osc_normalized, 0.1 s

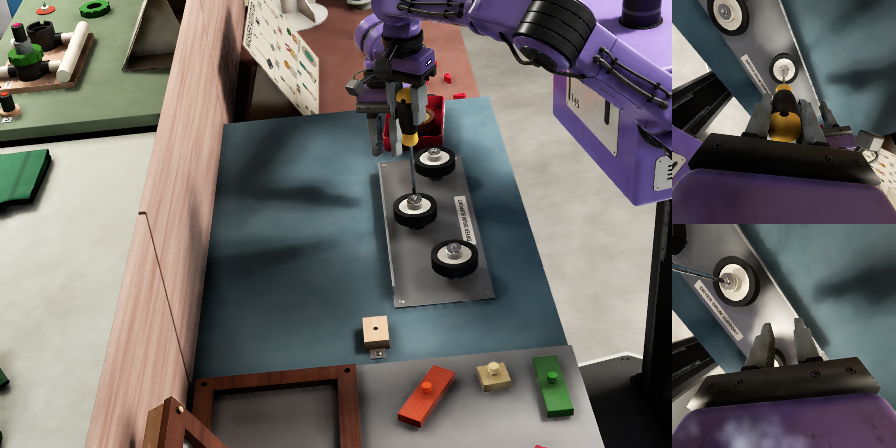R 432 -235 105, 10 33 -94, 79 -60 -13, 30. L 417 -114 242, -1 -1 -100, 65 -76 0, 35. Base. Camera 819 1413 1123, -13 -81 -57, -97 23 -10

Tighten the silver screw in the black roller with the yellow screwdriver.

[0.000, 0.000, 0.000, 0.000, 0.000, 0.000, 0.37, -0.001, -0.001, -0.017, -0.005, -0.011, 0.156, 0.47, 0.000, 0.000, 0.000]
